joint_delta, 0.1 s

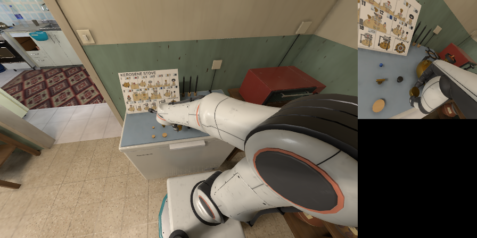R joints -26 -8 139 -65 52 88, 469 77 88, 0 0 -100, 77 -63 0, 15, tips 21 40 176, 22 90 179, 10 62 90, -14 59 80, -31 59 73. Torso joints 495. Base. Head -8 50. Camera 17 146 708, 64 -9 -77, -14 -99 0

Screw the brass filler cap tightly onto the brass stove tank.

R549444480543527376485t501513497i502487497m500502499r499501500l500501499 B500500500
